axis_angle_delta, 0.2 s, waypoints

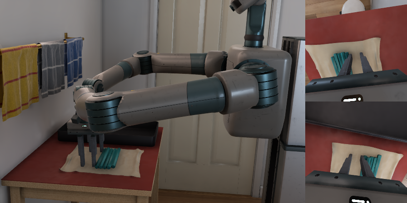R 634 -91 14, -5 0 -100, -100 -6 5, 33. L 625 55 14, -4 -1 -100, 100 6 -4, 31. Base. Camera 272 1220 539, 10 -97 -23, -99 -11 3

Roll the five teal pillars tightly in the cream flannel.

right position: -0.5 -0.1 -0.1; rotation: -0.06 0.99 0.14 0.2; gripper: 4.1
left position: -0.5 0.0 0.0; rotation: -0.11 0.98 0.16 0.2; gripper: 3.8
base: 0.0 0.0 0.0
